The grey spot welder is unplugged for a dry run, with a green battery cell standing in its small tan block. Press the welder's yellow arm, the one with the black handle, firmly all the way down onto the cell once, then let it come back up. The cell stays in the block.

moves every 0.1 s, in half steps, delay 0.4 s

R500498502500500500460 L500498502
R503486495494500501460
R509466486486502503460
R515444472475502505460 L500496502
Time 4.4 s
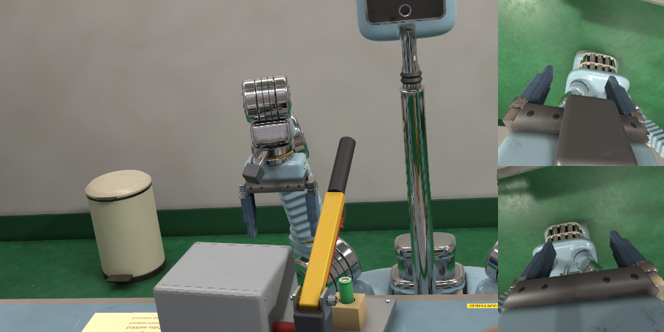C520 R496648565500600500402500521094e499630633 L595648543500600500402500521094e623630606

R521430463467504507460
R524422456461504510460
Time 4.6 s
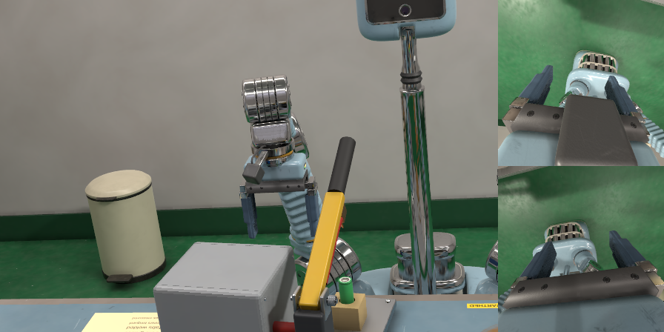C520 R496648565500600500402500521086e499630633 L595648543500600500402500521094e623630606

R526422456461504510465
R525424454461504510500
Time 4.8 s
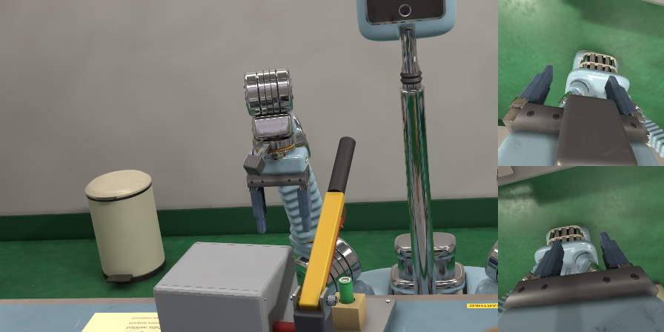C520 R497644563499600494402500522057e500630633 L595648543500600500402500521094e623630606

R525426454461504510500
R528426456459504510500
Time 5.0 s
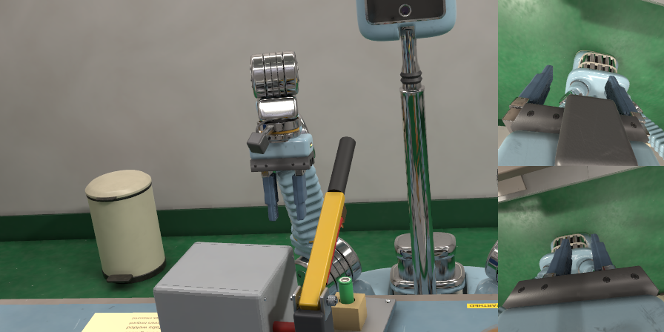C520 R499637559496598482403500523028e502630631 L595648543500600500402500521094e623630606

R528428456459504510500
R528430456459504510500
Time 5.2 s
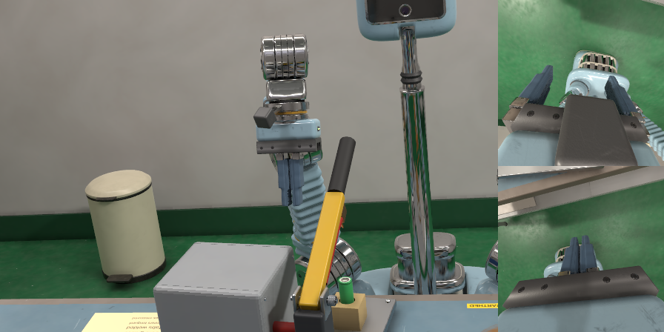C520 R501629554492595470403500524000e505630629 L595648543500600500402500521094e623630606

R528434456462504512500
R530434457460504512500
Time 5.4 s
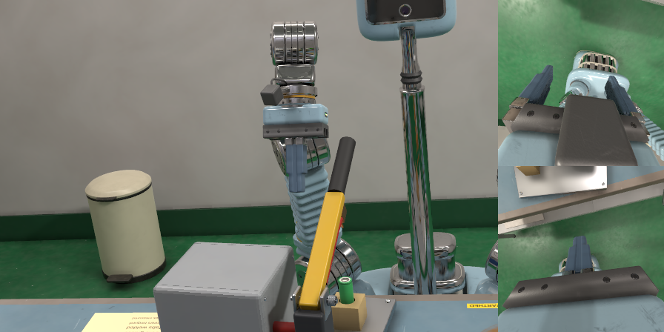C520 R504622550489590458403500526000e508630626 L595648543500600500402500521094e623630606

R530436457460504512500
R532438459460504512500
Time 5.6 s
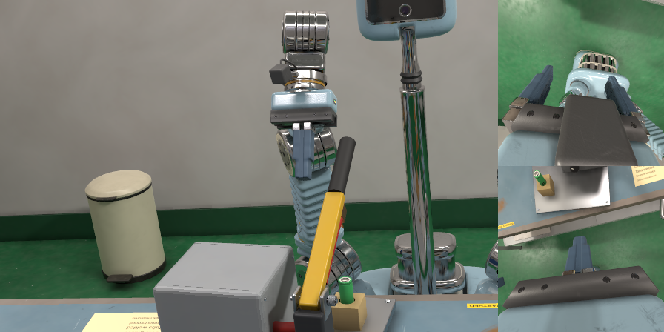C520 R507616545485583446404500527000e511631625 L595648543500600500402500521094e623630606

R534440458462504512500
R532442459462502512500
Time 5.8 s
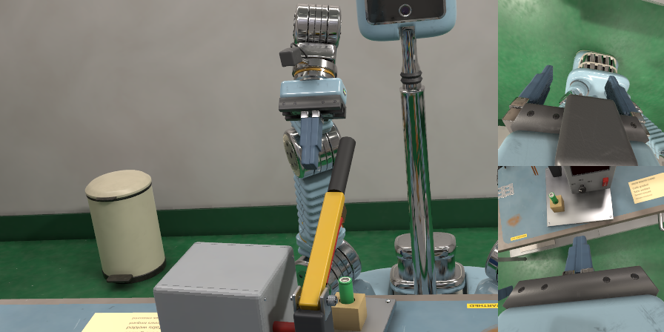C520 R510608540480573434404500529000e516631623 L595648543500600500402500521094e623630606

R532444459460502512500
R533448461460504512500
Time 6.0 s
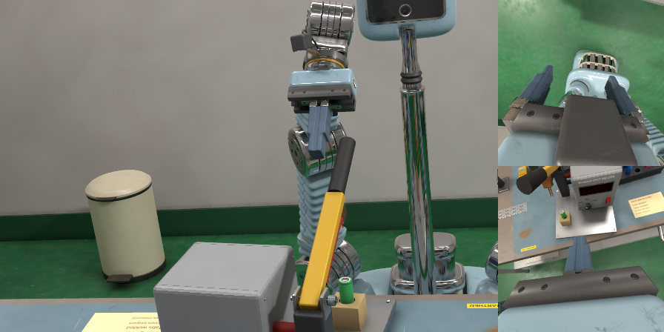C520 R512604537477565427404500530000e517631624 L595648543500600500402500521094e623630606

R535452462460504512500
R535456464462504514500
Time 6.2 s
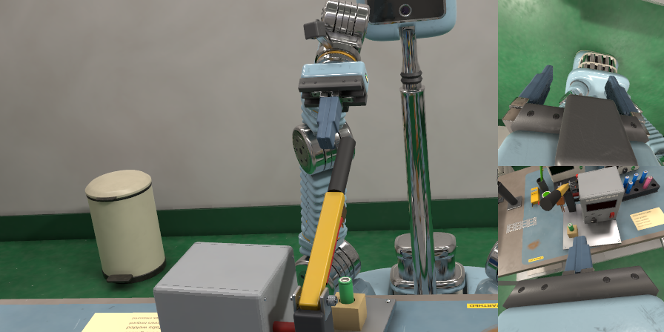C520 R516598532474554420405500531000e519631625 L595648543500600500402500521094e623630606

R534460468464504514500
R529466474471502510500
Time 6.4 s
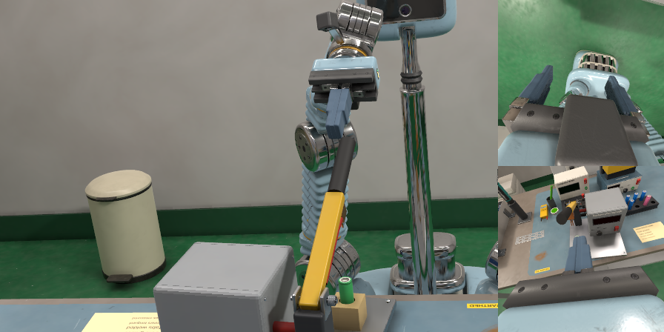C520 R519593528471542414405500532000e521630627 L595648543500600500402500521094e623630606

R523474481477502509500
R512484489487500505500
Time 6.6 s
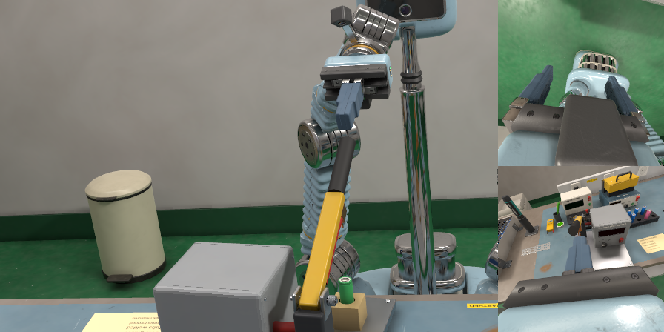C520 R523589524468529410406500533000e522630628 L595648543500600500402500521094e623630606

R505490497493500504500
hold
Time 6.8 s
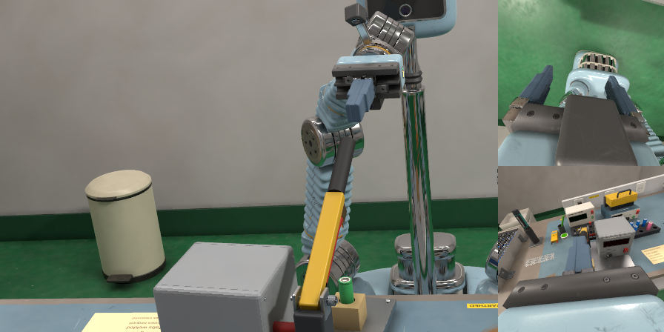C520 R526585521466517408406500535000e524629630 L595648543500600500402500521094e623630606

hold
hold
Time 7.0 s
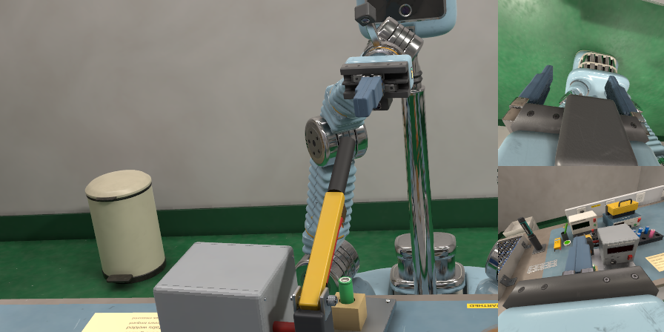C520 R528584519465511407406500535000e526630629 L595648543500600500402500521094e623630606

hold
hold
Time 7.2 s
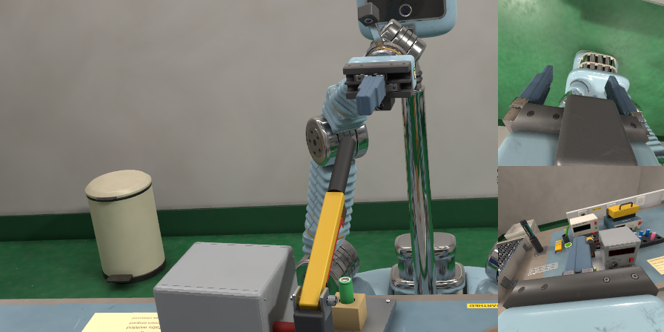C520 R528583519465509407406500535000e526630630 L595648543500600500402500521094e623630606

R497496505
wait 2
R501496504
hold
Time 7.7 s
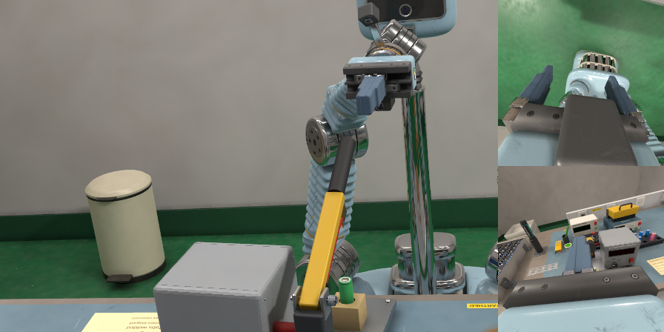C520 R528583519465509407406500535000e526630630 L595648543500600500402500521094e623630606

hold
R484500491496500501500
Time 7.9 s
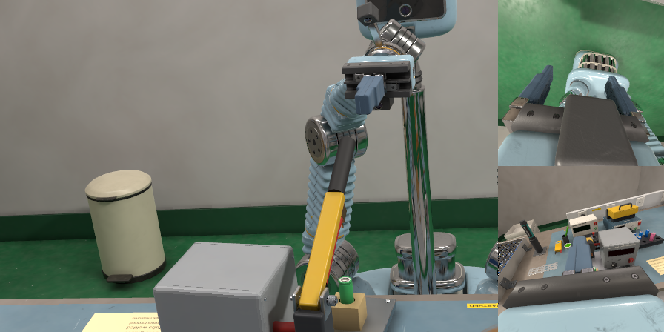C520 R528583519465509407406500535000e526630630 L595648543500600500402500521094e623630606

R469502478494500501500
R461504467490500502500
R466502464489500504500
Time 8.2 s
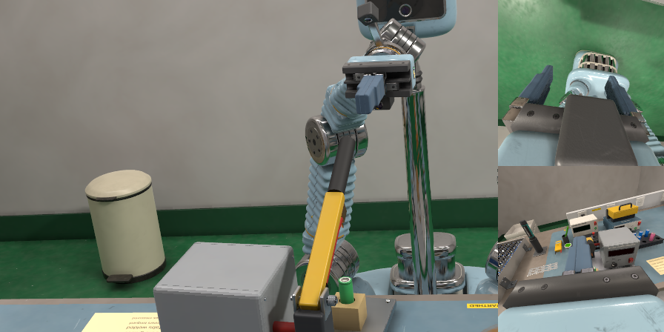C520 R528583519465509407406500535000e526630630 L595648543500600500402500521094e623630606

R472504461491500504500
R477508458
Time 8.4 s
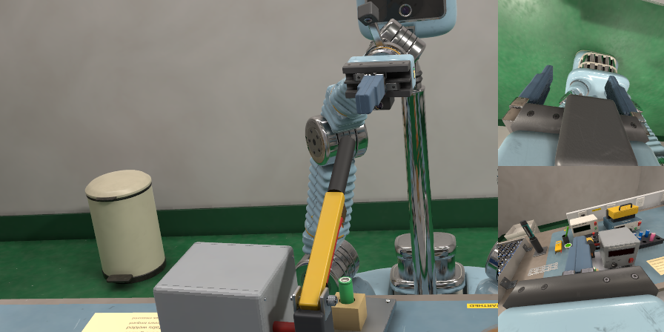C520 R528583519465508407406500535000e525629630 L595648543500600500402500521094e623630606

R487518466
R492530481
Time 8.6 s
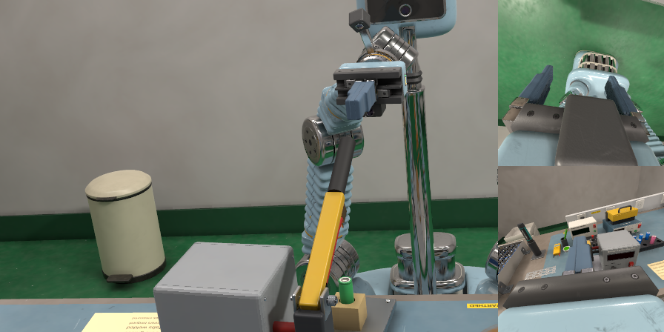C520 R524583515465505407406500535000e524629630 L595648543500600500402500521094e623630606

R498544502498500500500
R502564512
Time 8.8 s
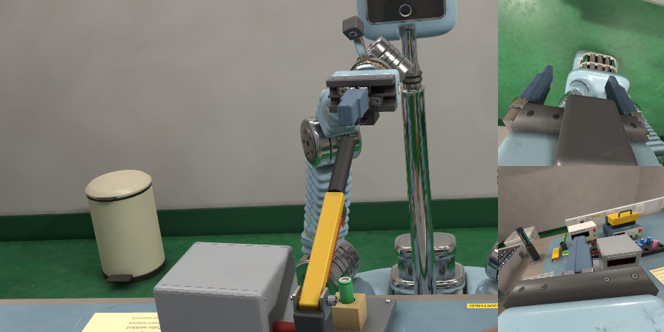C520 R521584511465501406406500535000e523630629 L595648543500600500402500521094e623630606

R506576517
R504580520e495488554
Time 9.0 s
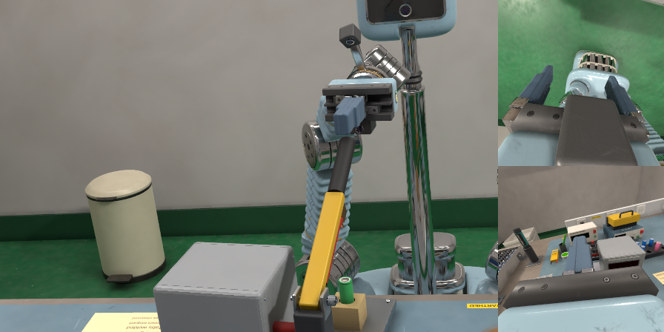C520 R519586507465501406406500535000e523631626 L595648543500600500402500521094e623630606

R504576518
R502568512
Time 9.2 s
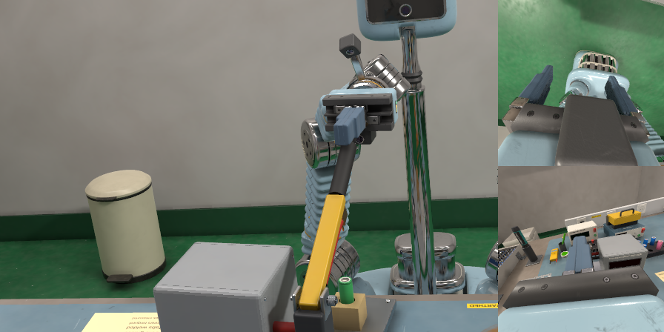C520 R519590507465500406406500535000e522630629 L595648543500600500402500521094e623630606

R499552506
R499540504
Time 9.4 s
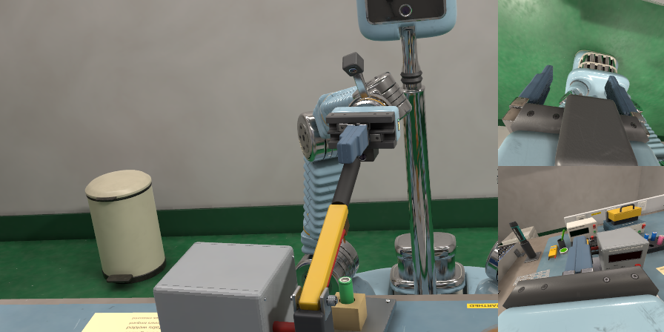C520 R520597508465500406406500535000e521628635 L595648543500600500402500521094e623630606

R498528502
R498520502
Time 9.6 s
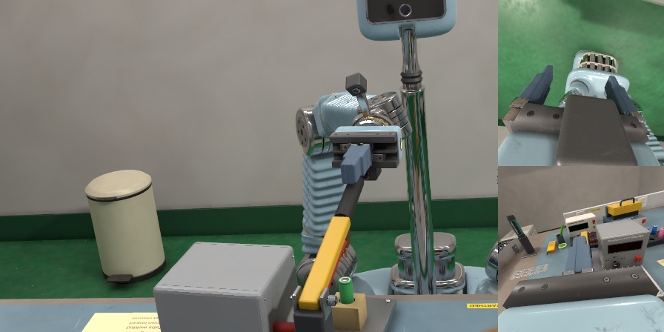C520 R521605510465499406406500535000e521627639 L595648543500600500402500521094e623630606

R498514500
R498512500
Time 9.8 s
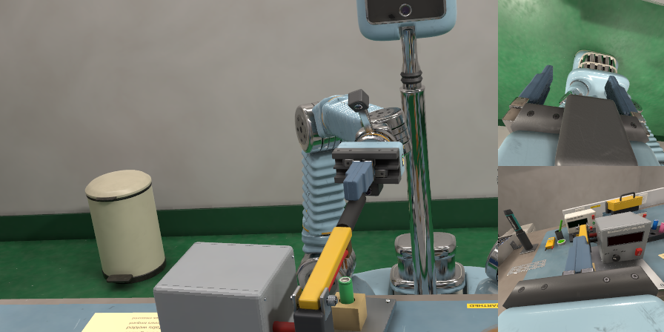C520 R521611511465500406406500535000e521627641 L595648543500600500402500521094e623630606

R498510500
R498512500
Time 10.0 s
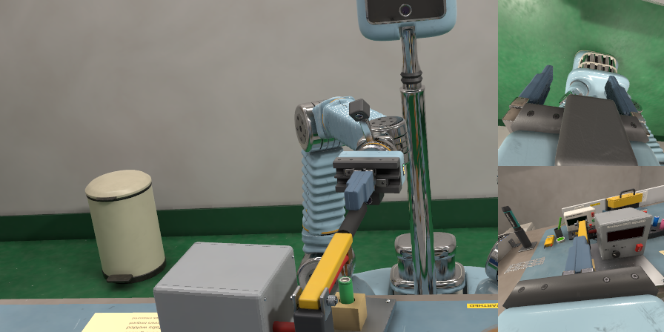C520 R521614511465500406406500535000e521627642 L595648543500600500402500521094e623630606

R498512500
hold
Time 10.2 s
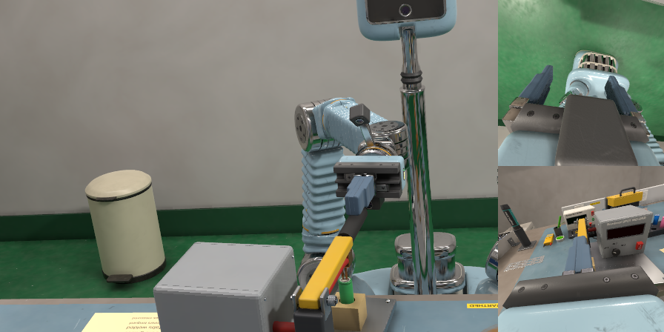C520 R521616511465500406406500535000e521626642 L595648543500600500402500521094e623630606

hold
hold
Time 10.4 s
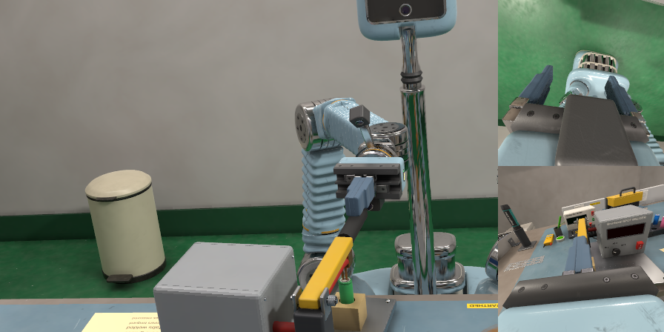C520 R521616511465499406406500535000e521626642 L595648544500600500402500521094e623630606

hold
R498500500
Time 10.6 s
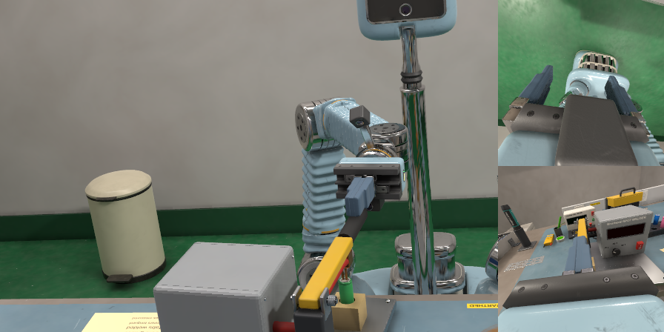C520 R521616511465499406406500535000e521626642 L595648543500600500402500521094e623630606

R498486500
R498468500
R498446498
R497430496
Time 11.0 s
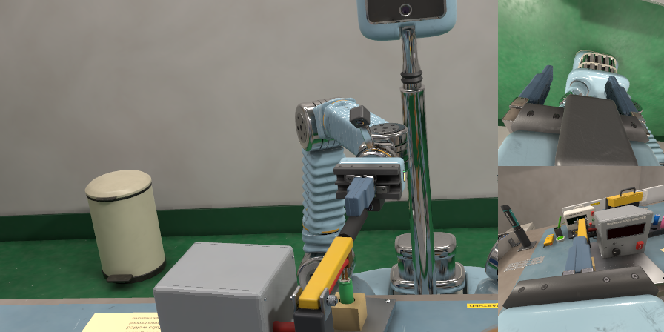C520 R521616511465499406406500535000e521626642 L595648543500600500402500521094e623630606

R495416495
R494410489
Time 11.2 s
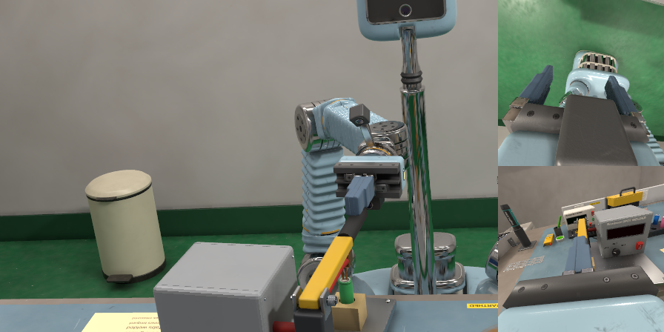C520 R521614511465500406406500535000e521627642 L595648543500600500402500521094e623630605

R493410485
R495422485
